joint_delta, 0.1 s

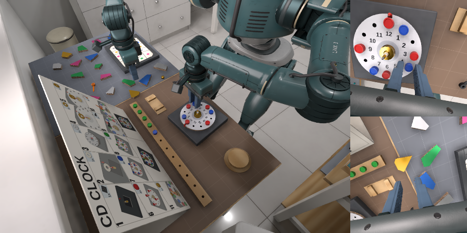R joints 115 41 -116 101 -74 78 74, 464 -194 855, -1 0 -100, -34 -94 1, 25. L joints 90 23 -92 109 -92 88 -104, 384 35 807, 1 0 -100, -17 -99 0, 21. Torso joints 254. Base. Camera 719 321 1332, -38 -45 -81, -71 70 -6

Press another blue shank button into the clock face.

L507500507501509507500500 B500500500
